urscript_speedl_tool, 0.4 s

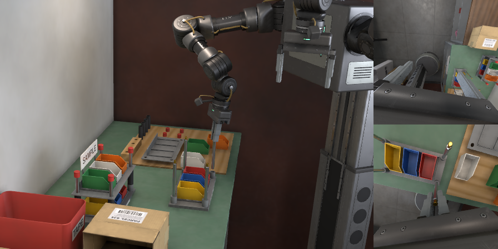R 135 661 1783, -10 99 -3, -31 -1 95, 11. L 307 294 1238, 0 100 0, -95 0 32, 110. Base. Camera 840, 1 33 95, 100 -4 0

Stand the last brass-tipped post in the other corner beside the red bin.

speedl(in_tool([-0.009, -0.001, 0.070, 0.00, 0.00, 0.00]), a=5) # right
rq_move(255) # right
speedl(in_tool([0.000, 0.000, 0.000, 0.00, 0.00, 0.00]), a=5) # left
rq_move(0) # left
set_base([0.000, 0.000, 0.000])
